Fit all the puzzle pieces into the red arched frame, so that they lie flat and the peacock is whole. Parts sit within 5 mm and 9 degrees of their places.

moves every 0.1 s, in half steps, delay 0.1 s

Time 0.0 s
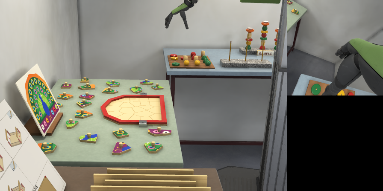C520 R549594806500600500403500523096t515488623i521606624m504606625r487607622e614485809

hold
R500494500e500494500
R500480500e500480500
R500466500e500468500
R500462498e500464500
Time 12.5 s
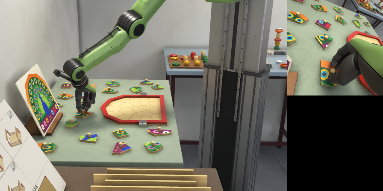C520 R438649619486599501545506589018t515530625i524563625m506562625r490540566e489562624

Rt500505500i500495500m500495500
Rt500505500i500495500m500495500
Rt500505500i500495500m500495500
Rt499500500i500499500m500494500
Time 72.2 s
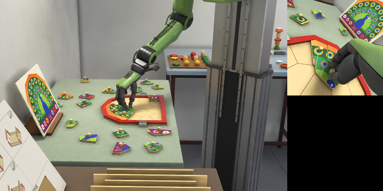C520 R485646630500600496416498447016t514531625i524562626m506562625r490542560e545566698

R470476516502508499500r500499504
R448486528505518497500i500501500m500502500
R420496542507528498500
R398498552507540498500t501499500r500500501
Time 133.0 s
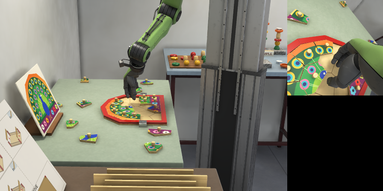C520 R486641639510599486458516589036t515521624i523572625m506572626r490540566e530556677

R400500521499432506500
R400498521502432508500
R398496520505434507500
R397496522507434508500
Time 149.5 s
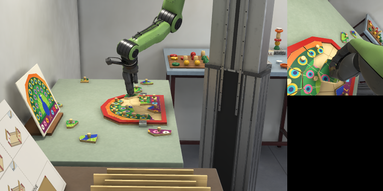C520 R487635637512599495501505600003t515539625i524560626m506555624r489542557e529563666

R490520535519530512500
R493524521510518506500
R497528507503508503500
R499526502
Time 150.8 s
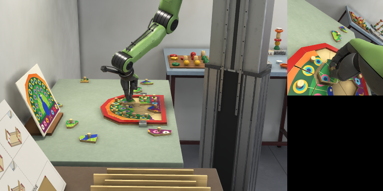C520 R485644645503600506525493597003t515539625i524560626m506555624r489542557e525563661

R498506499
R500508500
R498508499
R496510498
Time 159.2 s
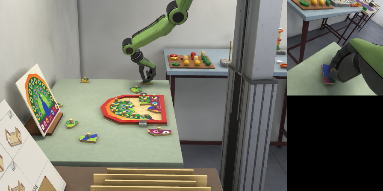C520 R505649728497599515594498533005t515537624i524558625m506556625r490540564e539559698

R500474500504500498500i499494499r500500497
R500460500504498498500t500508498r500500497
R501452497503496497500
R501456491499488498500r500500497
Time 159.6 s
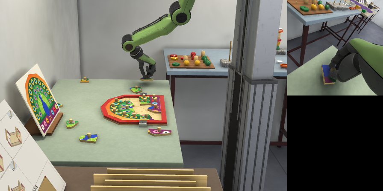C520 R505643728497599517594497534004t515538624i524558626m507556625r490540561e543560699

R499464483492476501500
R499480472482460503500
R498492464476448504500r499501499
R497500460476446504500
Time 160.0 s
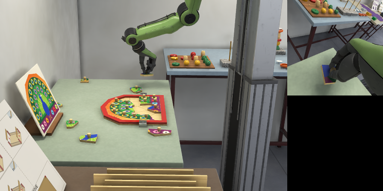C520 R505637723494600507584502554004t515538625i524557626m507556625r490540558e553561701

R496502463477450503500
R497504473486466502500
R498506486492482501500
R498504494496492502500
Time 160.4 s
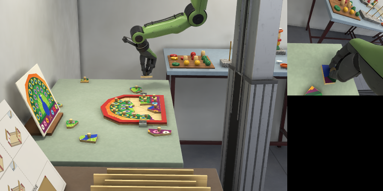C520 R504637716492599491563512576004t515538625i524557626m507556625r489541558e561562701

R499502498
hold
hold
B500500504
B500500515
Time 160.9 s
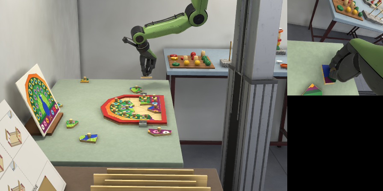C520 R504637716492599489562513578004t515538625i524557626m507556625r489541558e562562701

B500500532
B500500548
R497500497 B500500560
Rt501508498i498494498r500501499 B500500567
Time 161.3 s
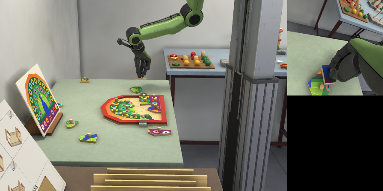C520 R496637706493599489553513584004t515538625i524557626m507556625r489541558e556562699

B500500569
B500500566
R502498500500498500500 B500500559
B500500547
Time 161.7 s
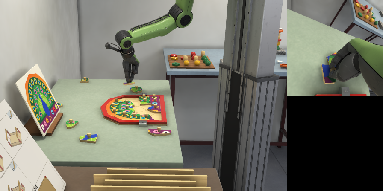C520 R482637686495599487535513593004t515538625i524558626m507556625r489542557e543562691

R500500502500500500500 B500500531
R500500502 B500500515
R502500502
hold
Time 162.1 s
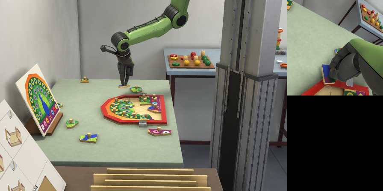C520 R478637678497599487527513595004t515538625i524558626m507556625r489542557e537562687

Rm500498499
hold
hold
R502496498498496500500
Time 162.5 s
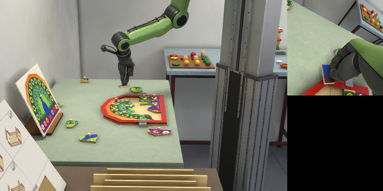C520 R479637678497599487527513595004t515538625i524558626m507556625r489542557e538562687

R504492496496490500500
R508490490492476500500
R512492484488464502500
R518492478486452502500
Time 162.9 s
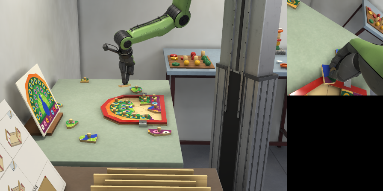C520 R480636677498599483515517597004t515538625i524558626m507556625r489542557e540561689

R520492472484442504500
R522492470484438506500
R522494468484436506500
R522496466486434508500
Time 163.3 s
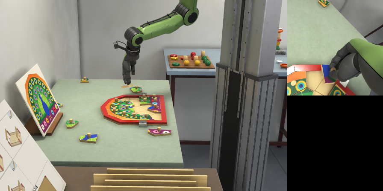C520 R484634671505596472473528592004t515538625i524558626m507556625r489542557e550560695

R524496464488434508500
R526496464490436510500
R526498462492436512500
R526500460494436514500
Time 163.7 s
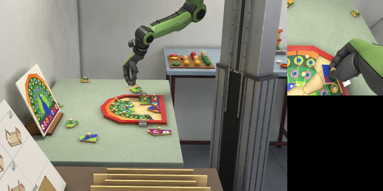C520 R490633663513594469431531566004t515538625i524558626m507556625r489542557e559557700

R528502460494438516500
R530502458496438518500
R532504456498438522500
R534506454500440524500
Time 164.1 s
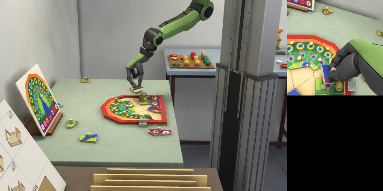C520 R495633655515595474406522525004t515538625i524558626m507556625r489542557e568555700

R536510456502444528500
R534510456502448528500
R534512458504456526500
R526516468504470522500
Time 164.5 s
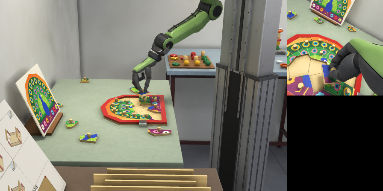C520 R502635646505598480401502486004t515538625i524558626m507556625r489542557e577554696

R518522478504480514500
R510528488502490508500
R504530496
R502526500500500500500
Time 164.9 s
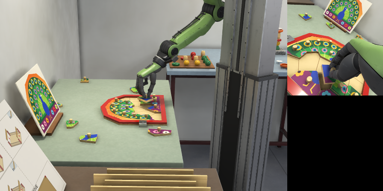C520 R505640642498598482404493473004t515538625i524558626m507556625r489542557e581555691

R500520498
R500512498
hold
hold
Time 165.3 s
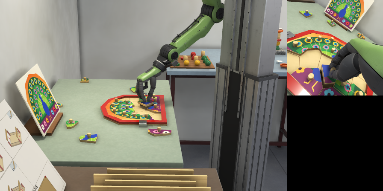C520 R505644641498598482404493473004t515538625i524558626m507556625r489542557e580556689

hold
R500502500502498498500
R500506500506498498500
R500508498504498498500
R502508500
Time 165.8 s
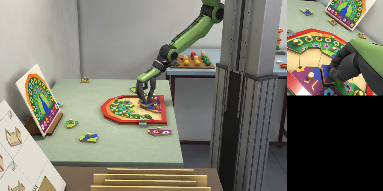C520 R505645642499599485404495472004t515538625i524558626m507556625r489542557e579557688

R502508502
R502508502
R502508502
R504508502
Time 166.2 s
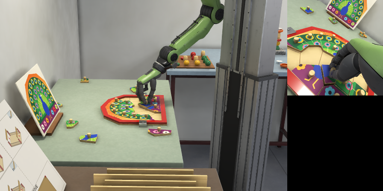C520 R505647642500599485404495472004t515538625i524558626m507556625r489542557e579557688

R502504500
R500502500
R500502500
hold
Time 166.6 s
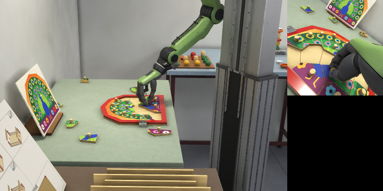C520 R505648642500599485404495472004t515538625i524558626m507556625r489542557e579557687

hold
Rt501506498i499495498m500499500
R500502500t500502500i500498500
Rt500499500i500501500m500501500
R500498500t500498500i500502500m500502500
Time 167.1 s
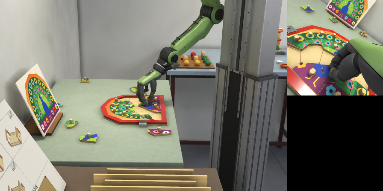C520 R505648642499599485404495472004t515537625i524558626m507556626r489542557e579557687

R500490500t500497500i499504500m500504500
R500480500t500496500i499504500m500505500
R498470502t500489500i500510500m500512500r500499504
R492464506500502500500t500487499i500511499m500512500r500499505
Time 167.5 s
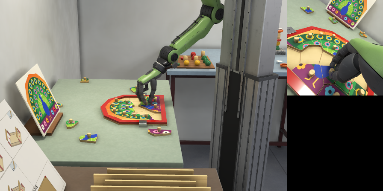C520 R505646642500599485404495472011t515534625i523562626m507560625r489542557e579557688

R476468518500506496500t500490499r500499505
R460474532502512492500r501499505
R436476548504520490500i500501500r501499504
R418476564506526490500
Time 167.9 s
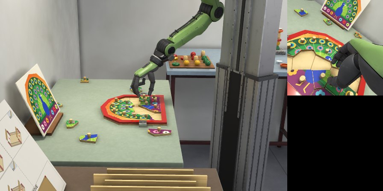C520 R501639646502599485403498476035t515522624i523572625m507571625r490541563e577555694

R404472576510534490500r500500502
R400470582512540490500
R398470584514546492500
R398470586516554492500
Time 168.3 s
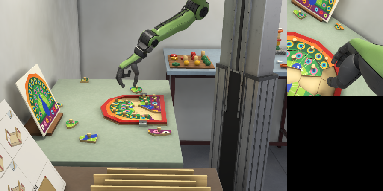C520 R482633661507599490400507500035t515522624i523572625m507572625r490540566e561554704

R400470588516560494500
R406468586514562498500
R414460584514562500500
R422450580514562502500
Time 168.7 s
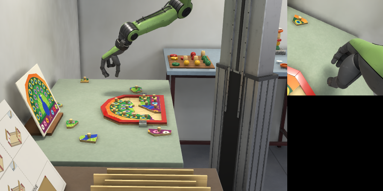C520 R462627680508600497410509543035t515522624i523572625m507572625r490540566e542553706

R430446576514562504500
R438446572512562506500
R446448568512562506500
R452448564510562504500
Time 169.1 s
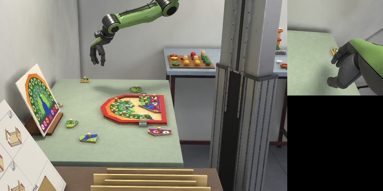C520 R447617696506600503438501579035t515522624i523572625m507572625r490540566e526550704

R456450560510564502500
R458450558508566502500
R462448558506566504500
R468446558506566506500
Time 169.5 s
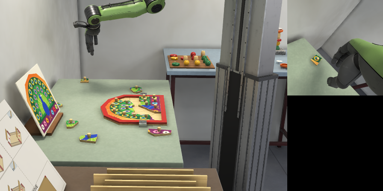C520 R436607709505600506482495598035t515522624i523572625m507572625r490540566e510546699

R472444558504564510500
R474442560504560514500
R476438562506554520500
R478436562508550522500
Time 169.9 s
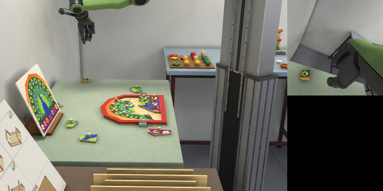C520 R429595721502600508530492595035t515522624i523572625m507572625r490540566e494536694

R484442554508542522500
R490452544508534518500
R494468528506522512500
R496484514504510508500
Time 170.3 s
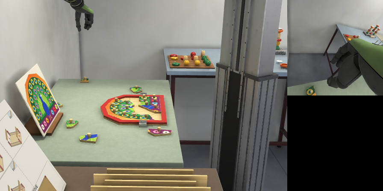C520 R425583733490598514560495580035t515522624i523572625m507572625r490540566e487527695

hold
hold
R500500500500500500500
hold
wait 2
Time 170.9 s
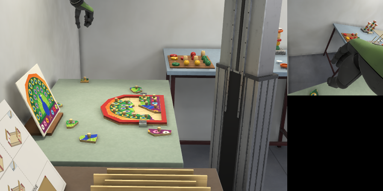C520 R424581735487598516564496577035t515522624i523572625m507572625r490540566e487526696

hold
R500500498
R500500496
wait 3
R500502500
R500508500e500508500
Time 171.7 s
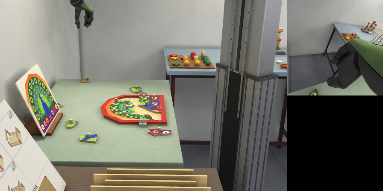C520 R424581735487598516564496577035t515522624i523572625m507572625r490540566e487526696

R500518500e500518500
R500526500e500530500
R498536500e500536500
R498544500e500542500
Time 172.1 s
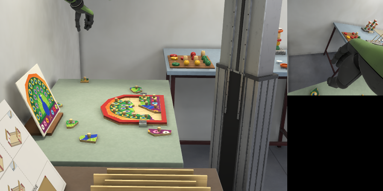C520 R424586735487598516564496577035t515522624i523572625m507572625r490540566e487529696

R500552500e500546498
R500556498e500548498
R500552498e500546498
R500546500e500544500
